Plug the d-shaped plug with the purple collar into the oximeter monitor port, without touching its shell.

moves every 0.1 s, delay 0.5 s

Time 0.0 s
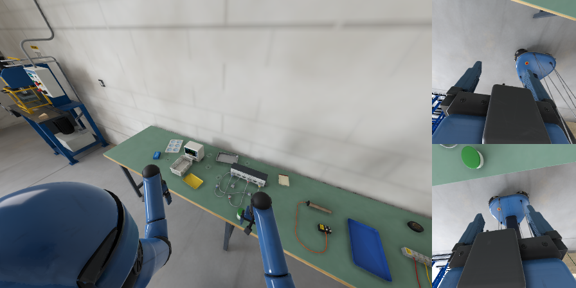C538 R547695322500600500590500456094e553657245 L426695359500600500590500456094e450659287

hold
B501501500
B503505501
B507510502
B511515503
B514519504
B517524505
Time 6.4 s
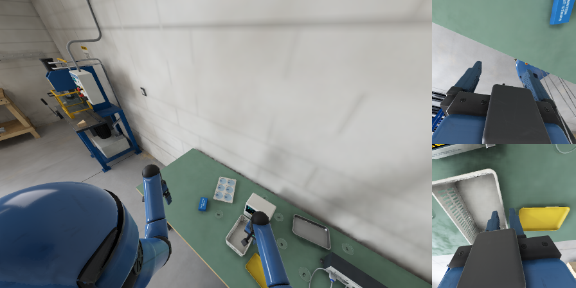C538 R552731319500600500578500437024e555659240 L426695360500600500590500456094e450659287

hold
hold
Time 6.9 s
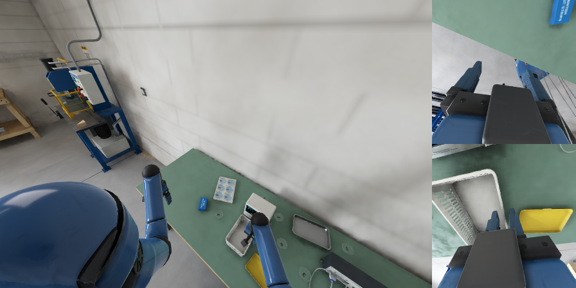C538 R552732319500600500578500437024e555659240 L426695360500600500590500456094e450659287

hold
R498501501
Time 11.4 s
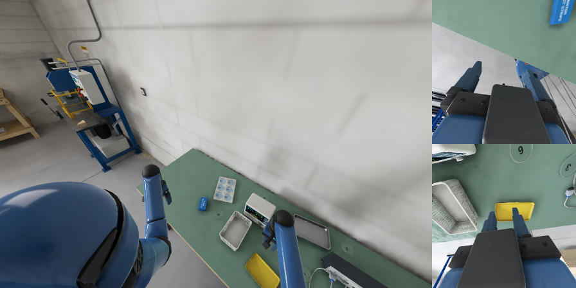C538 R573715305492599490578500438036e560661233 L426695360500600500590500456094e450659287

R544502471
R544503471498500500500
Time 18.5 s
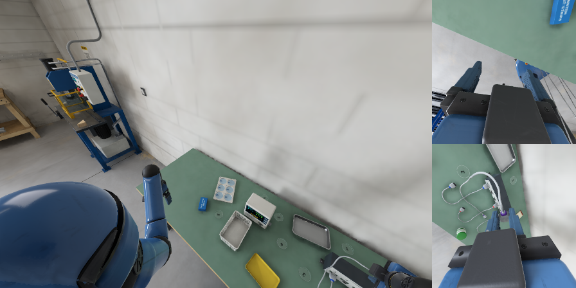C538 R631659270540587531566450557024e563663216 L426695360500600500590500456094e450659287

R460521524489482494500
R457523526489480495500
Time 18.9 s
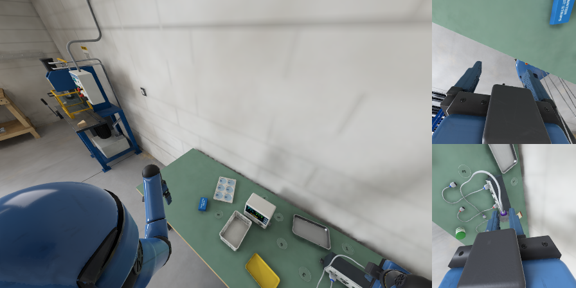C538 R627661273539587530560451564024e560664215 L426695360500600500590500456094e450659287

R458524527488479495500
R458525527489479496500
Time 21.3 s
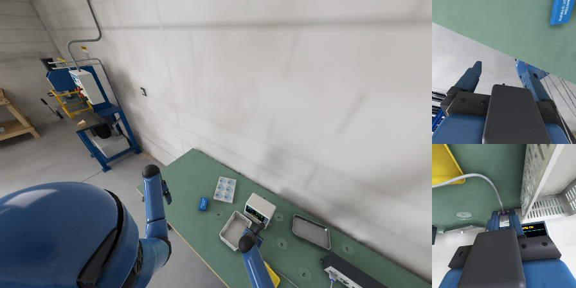C538 R559733328539579548422500563024e553663226 L426695360500600500590500456094e450659287

R507504509492499507500
R507502508495500504500
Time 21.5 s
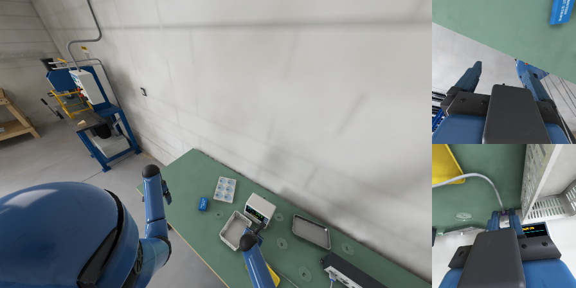C538 R560734329535583544422500563024e553662228 L426695360500600500590500456094e450659287

R506500506
R505499505
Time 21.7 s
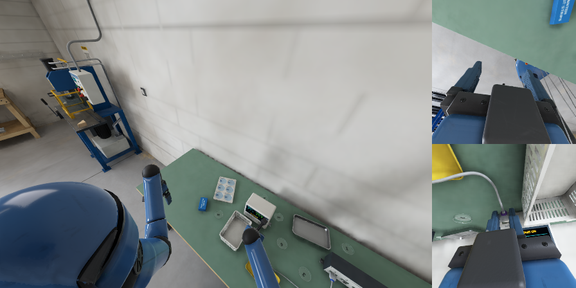C538 R562735331530588537422500563024e553661233 L426695360500600500590500456094e450659287

R503499504
R502499503
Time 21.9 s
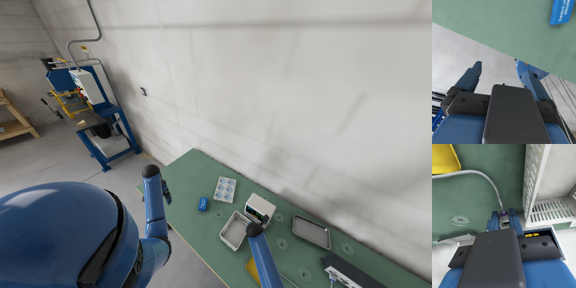C539 R563736333525592531422500562024e554660238 L426695359500600500590500456094e450659287

R502500503
R503500503
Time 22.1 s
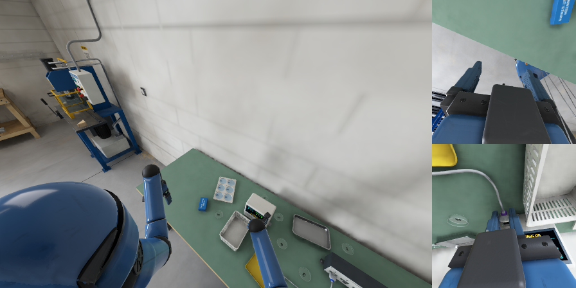C538 R564737334524592530422500562024e554659240 L426695360500600500590500456094e450659287

R503500503
R504500504
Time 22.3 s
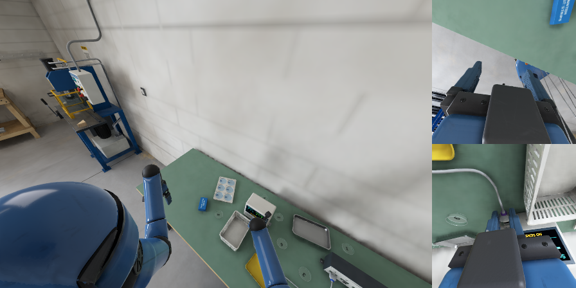C538 R565736335524592530422500562024e555659241 L426695360500600500590500456094e450659287

R505500505501500499500
R506500507
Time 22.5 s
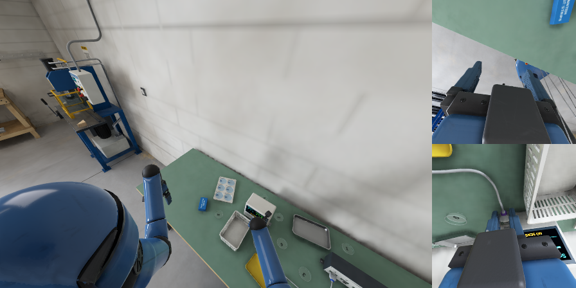C538 R566737336524592530422500562024e555658242 L426695360500600500590500456094e450659287

R507500508
R508500509502500499500
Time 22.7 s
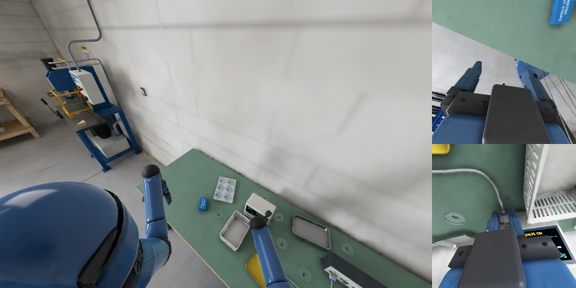C538 R566737336524592530422500562024e555658243 L426695360500600500590500456094e450659287

R508499510
R508499510
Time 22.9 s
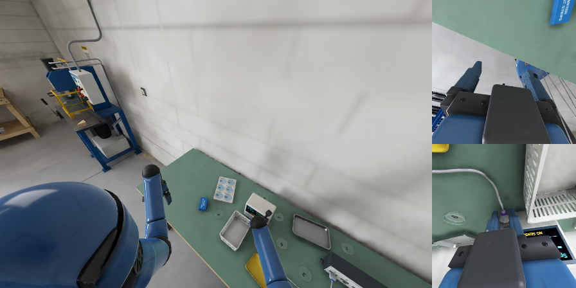C538 R567737337524592530422500562024e555658244 L426695360500600500590500456094e450659287

R508499510
R508499510503501498500
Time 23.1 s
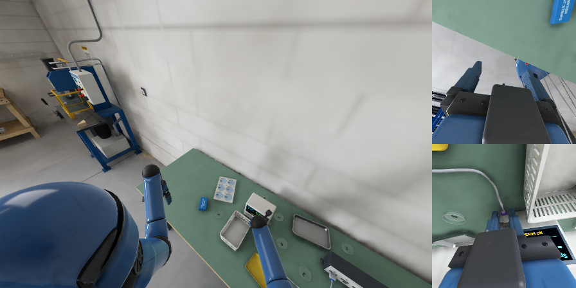C538 R567737338524593529422500562024e556658245 L426695360500600500590500456094e451659288

hold
hold
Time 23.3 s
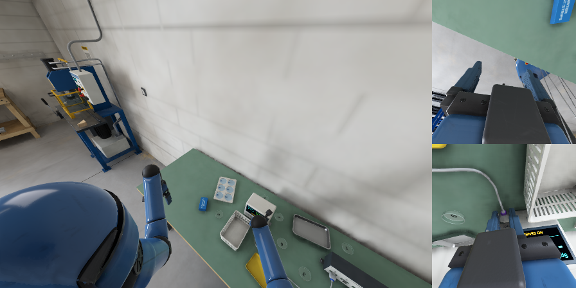C538 R568737338524592530421500562024e556658245 L426695360500600500590500456094e451659288

R505499506502500499500
R503499502501500499500
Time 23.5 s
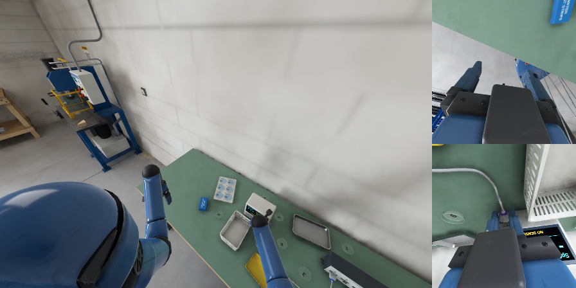C538 R568737339523593529421500562024e556657246 L426695360500600500590500456094e451659288

R501499500500500500500
R499499498
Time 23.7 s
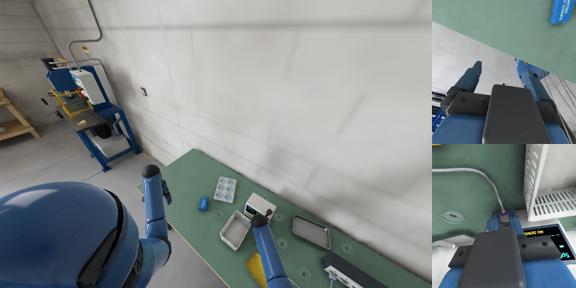C538 R568737339524592530422500562024e556657246 L426695360500600500590500456094e451659288

hold
hold
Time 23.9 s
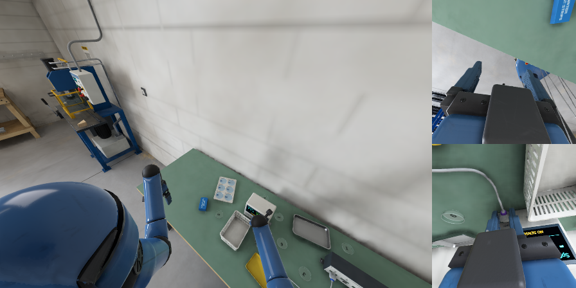C538 R568737338524592530422500562024e556657245 L426695360500600500590500456094e451659288

hold
hold
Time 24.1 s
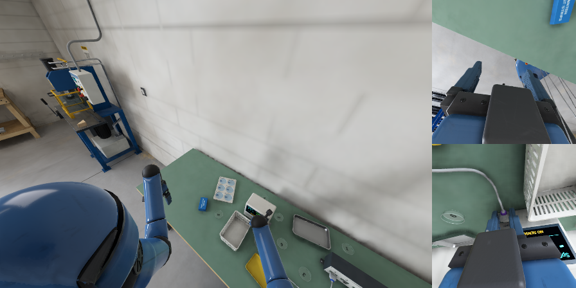C539 R567736337523593530422500562024e555658244 L426695359500600500590500456094e450659287

R500499500
hold
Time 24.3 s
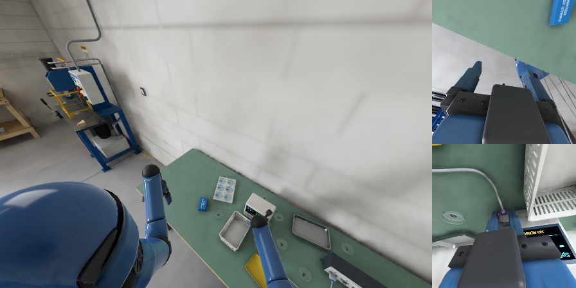C539 R567736337524592530422500562024e555658243 L426695359500600500590500456094e449659286

hold
hold
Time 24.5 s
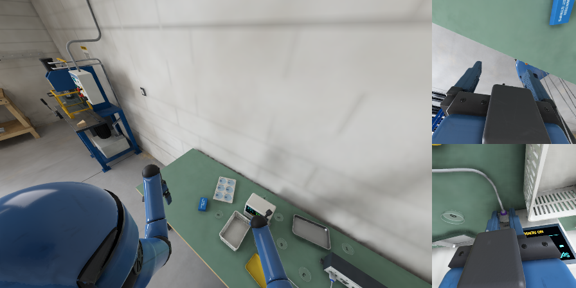C538 R567736337524592530422500562024e555658244 L426695359500600500590500456094e450659287

R500500500
hold
hold
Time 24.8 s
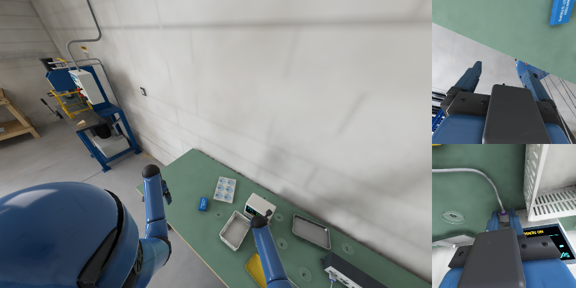C538 R567736338524592530422500562024e555658244 L426695360500600500590500456094e450659287

hold
R500500500500500500511
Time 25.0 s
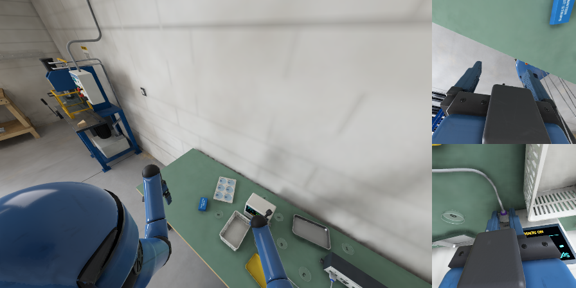C538 R567736338524592530422500562024e555658244 L426695360500600500590500456094e450659287

hold
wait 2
R500499500
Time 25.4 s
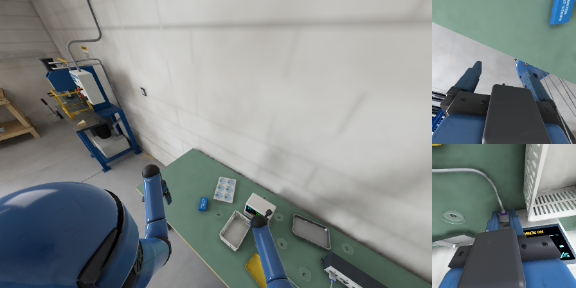C538 R567737338524592530422500563024e555658244 L426695360500600500590500456094e450659287

R498494497
R496486494500500500540
R493473490
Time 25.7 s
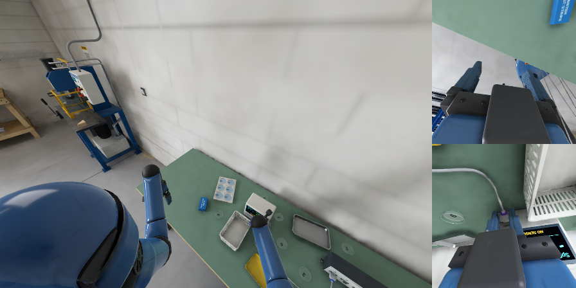C538 R567736338524592530422500563024e555658244 L426695360500600500590500456094e450659287

R489460485
R486454481
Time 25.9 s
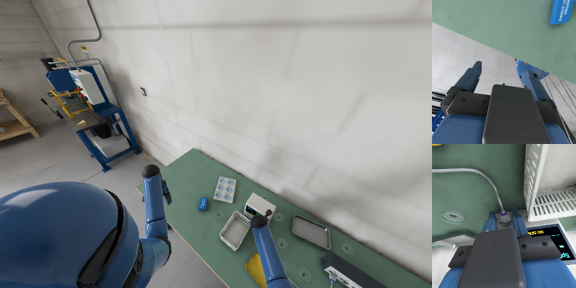C538 R567737338524592530422500563035e555658244 L426695360500600500590500456094e450659287

R484454479
R485460481
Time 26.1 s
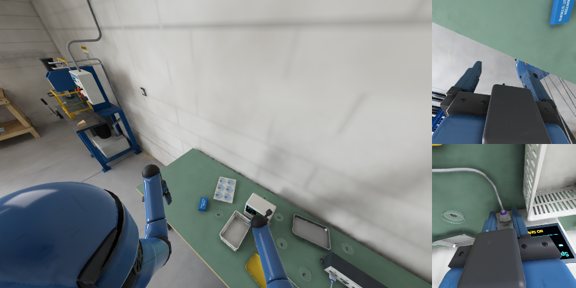C539 R566735337524592530422500563041e555658242 L426695359500600500590500456094e450659287

R487468485
R492480490
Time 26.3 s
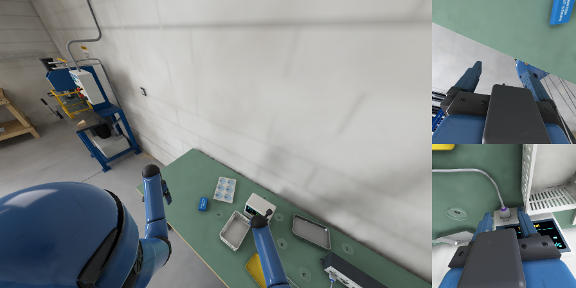C539 R565727334524592530422500562070e554660236 L426695359500600500590500456094e450659287

R497492496
hold
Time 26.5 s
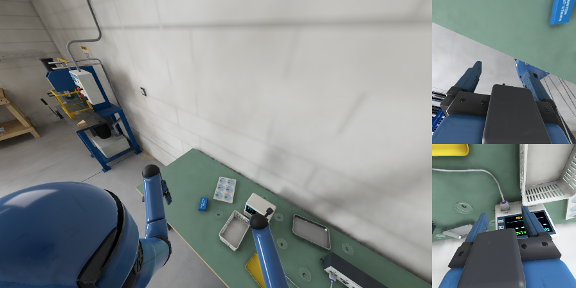C538 R561717330524592530422500562075e554661232 L426695360500600500590500456094e450659287

hold
hold
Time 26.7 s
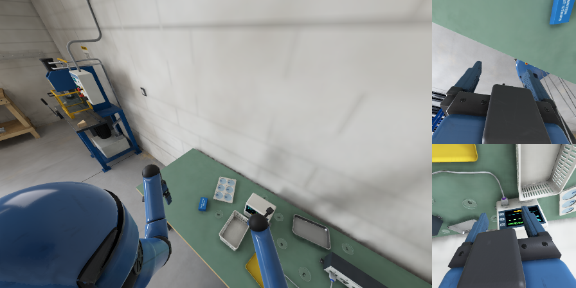C538 R558709326524592530422500562075e554662229 L426695360500600500590500456094e450659287

hold
hold
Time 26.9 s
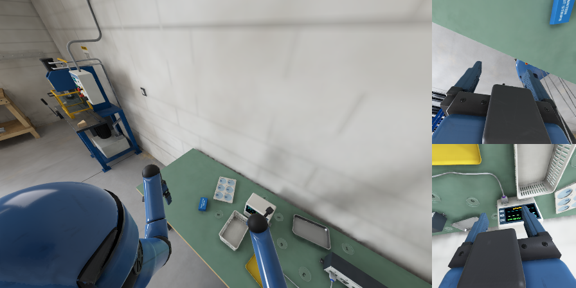C538 R557705324524592530422500562075e554662228 L426695360500600500590500456094e450659287

hold
hold
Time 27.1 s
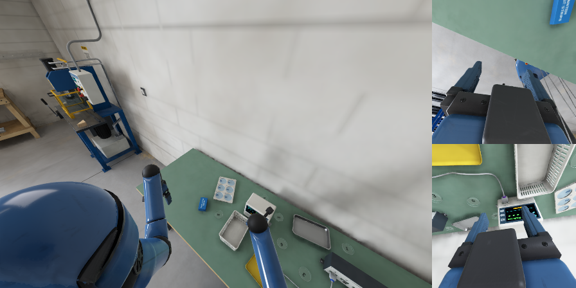C538 R557705324524592530422500562075e554662228 L426695360500600500590500456094e450659287

hold
hold
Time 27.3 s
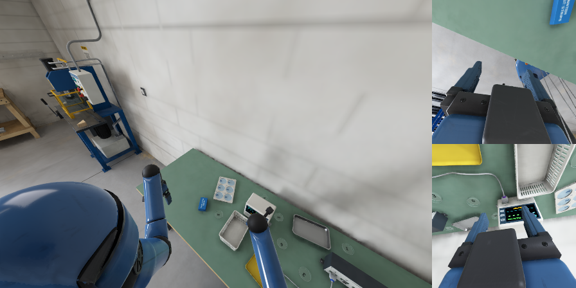C538 R557705324524592530422500563075e554662228 L426695360500600500590500456094e450659287

hold
hold
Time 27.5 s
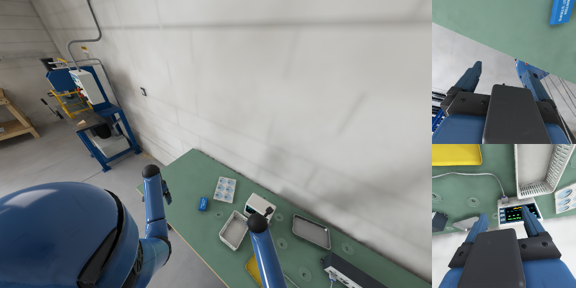C538 R557705324524592530422500563075e554662229 L426695360500600500590500456094e450659287

hold
hold
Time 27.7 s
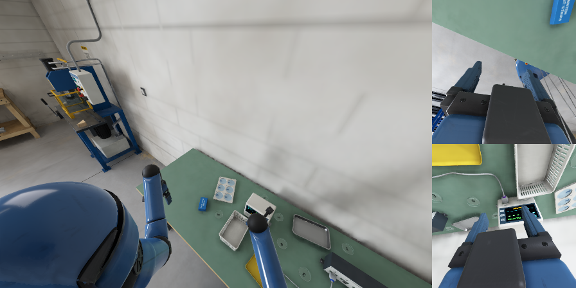C538 R557705324524592530422500563075e554662229 L426695360500600500590500456094e450659287

hold
hold
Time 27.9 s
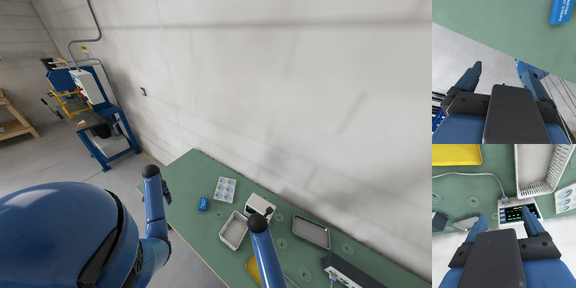C538 R557705324524592530422500563075e554662229 L426695360500600500590500456094e450659287

done
